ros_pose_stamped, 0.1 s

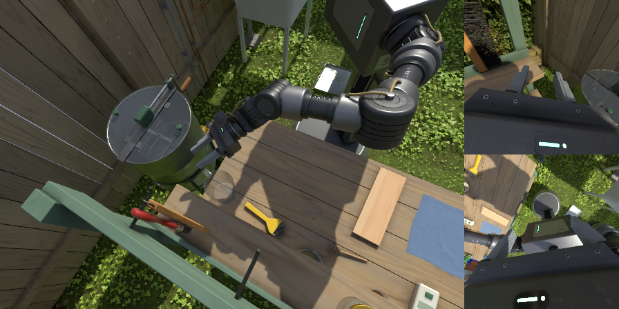R 316 11 740, 0 0 -100, 0 -100 0, 110. L 761 360 428, 93 22 -30, 15 -96 -24, 50. Camera 645 682 1082, 3 -41 -91, -95 26 -15
right_pose: {position: {x: 0.3163, y: 0.0114, z: 0.7399}, orientation: {x: -1.000, y: 0.000, z: 0.001, w: 0.000}}
right_gripper: {position: 0.1100}
left_pose: {position: {x: 0.7614, y: 0.3596, z: 0.4283}, orientation: {x: -0.806, y: 0.008, z: -0.575, w: 0.141}}
left_gripper: {position: 0.0501}

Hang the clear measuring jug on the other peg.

right_pose: {position: {x: 0.3164, y: 0.0115, z: 0.7399}, orientation: {x: -1.000, y: 0.000, z: 0.001, w: 0.000}}
left_pose: {position: {x: 0.7595, y: 0.3388, z: 0.3753}, orientation: {x: -0.839, y: 0.057, z: -0.533, w: 0.096}}
